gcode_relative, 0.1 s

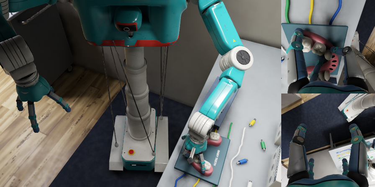R 556 -219 405, 0 0 -100, 0 100 0, 126, tips 0 -73 123, 72 0 123, 0 72 123, -72 0 123. L 512 269 58, 1 0 -100, 43 -91 1, 22, tips 0 18 122, 79 0 120, 0 -18 123, -79 0 120. Base. Camera 982 115 988, -64 -6 -76, -5 100 -3

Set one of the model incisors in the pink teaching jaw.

T2 G91 G1 X-0.7 Y0.0 Z6.1 A0.0 B0.1 C-0.3 S35.4
T2 M100 (index) 2.6 0.0 -2.5
T2 M100 (middle) 0.0 -1.2 0.0
T2 M100 (ring) -2.4 0.0 -1.5
